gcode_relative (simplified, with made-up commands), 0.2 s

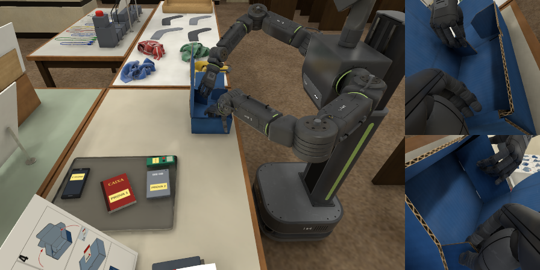R 555 -130 54, 36 -2 -93, 12 99 2, 0, tips 14 33 104, 18 43 106, 4 41 103, -10 41 100, -23 40 92. L 508 70 52, 3 -7 -100, -40 91 -7, 67, tips 13 26 96, 18 -54 105, 3 -53 105, -10 -56 100, -24 -88 85. Base. Camera 596 845 642, -2 -76 -65, -100 2 1

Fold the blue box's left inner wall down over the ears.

T2 G91 G1 X6.4 Y5.0 Z-6.4 A2.4 B0.9 C-7.6 S66.6
